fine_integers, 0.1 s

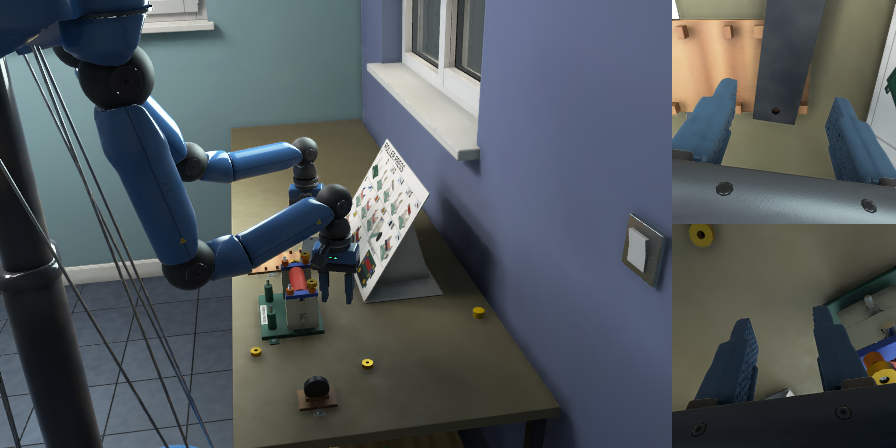R 466 -191 135, 0 1 -100, -77 64 0, 43. L 592 229 105, 0 0 -100, 87 -50 0, 69. Base. Camera -76 -1279 868, 41 81 -42, 89 -46 -3
46557,-19136,13528,-13380,28380,77,4343,59229,22931,10501,-27156,-15761,-70,6862,0,0,0

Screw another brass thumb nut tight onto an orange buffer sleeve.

47348,-23386,11295,-15096,27526,-53,4343,59227,22962,10483,-27154,-15760,-65,6862,-4,1,4
